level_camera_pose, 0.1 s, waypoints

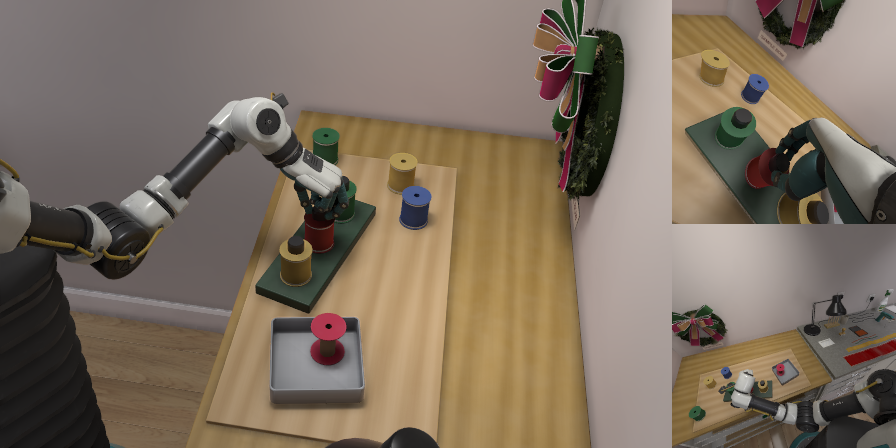R 3 946 1075, 0 100 1, 99 0 -11, 21, tips 15 28 124, 23 65 125, 5 64 124, -10 43 56, -22 42 51. Base. Camera 1945, 2 67 74, 100 -3 0
R501736519500600501599500489021t500500500i500500500m500500500r500500500l500500500 B500500500

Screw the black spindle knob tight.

R501736519500600500571500430007t502516496i499491498m501493498l501499501
